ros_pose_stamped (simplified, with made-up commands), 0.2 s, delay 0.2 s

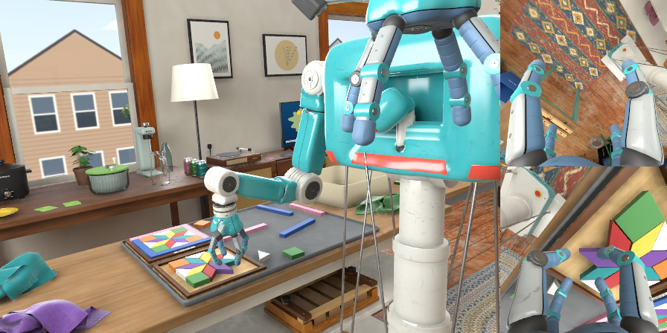R 288 -358 60, -8 -8 -99, -5 -100 8, 53, tips 0 -33 123, 33 0 123, 0 33 123, -33 0 123. L 497 292 448, 0 1 -100, -1 -100 -1, 126, tips 0 73 123, 73 0 123, 0 -73 123, -73 0 123. Base. Camera 804 466 479, -58 -79 -18, -80 60 -7
right_pose: {position: {x: 0.2876, y: -0.3581, z: 0.0604}, orientation: {x: 0.998, y: -0.027, z: -0.040, w: 0.039}}
right_gripper: {position: 0.0533}
right_thumb: {thumb_x: 0.0000, thumb_y: -0.0333, thumb_z: 0.1231}
right_index: {index_x: 0.0333, index_y: 0.0000, index_z: 0.1234}
right_middle: {middle_x: 0.0000, middle_y: 0.0334, middle_z: 0.1233}
right_ring: {ring_x: -0.0334, ring_y: 0.0000, ring_z: 0.1235}
left_pose: {position: {x: 0.4973, y: 0.2917, z: 0.4480}, orientation: {x: -1.000, y: 0.006, z: -0.002, w: 0.005}}
left_gripper: {position: 0.1261}
left_thumb: {thumb_x: 0.0000, thumb_y: 0.0727, thumb_z: 0.1231}
left_index: {index_x: 0.0728, index_y: 0.0000, index_z: 0.1231}
left_middle: {middle_x: 0.0000, middle_y: -0.0728, middle_z: 0.1231}
left_ring: {ring_x: -0.0728, ring_y: 0.0000, ring_z: 0.1231}
base: {forward: 0.0000, left: 0.0000, turn_left: 0.000}

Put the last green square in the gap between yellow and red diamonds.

right_pose: {position: {x: 0.1665, y: -0.3403, z: 0.0607}, orientation: {x: 0.999, y: -0.031, z: -0.014, w: 0.017}}
right_gripper: {position: 0.0536}
right_thumb: {thumb_x: 0.0000, thumb_y: -0.0327, thumb_z: 0.1230}
right_index: {index_x: 0.0336, index_y: 0.0000, index_z: 0.1234}
right_middle: {middle_x: 0.0000, middle_y: 0.0332, middle_z: 0.1232}
right_ring: {ring_x: -0.0331, ring_y: 0.0000, ring_z: 0.1235}
left_pose: {position: {x: 0.4974, y: 0.2916, z: 0.4481}, orientation: {x: -1.000, y: 0.005, z: -0.003, w: 0.004}}
